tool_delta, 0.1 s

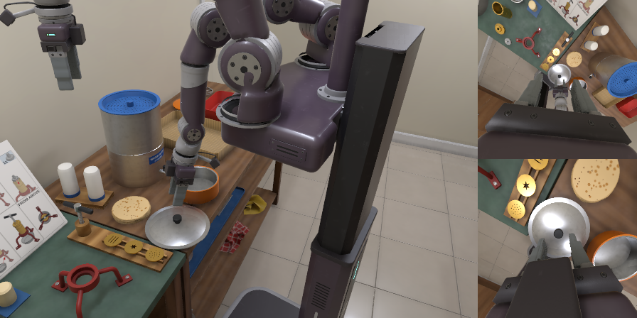R -161 692 857, -23 97 -8, -34 0 94, 46. L -360 307 777, 0 100 0, -11 0 99, 56. Base. Camera 1579, 2 54 84, 100 -3 0

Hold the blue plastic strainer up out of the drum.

R513500448500500500500 L500500500
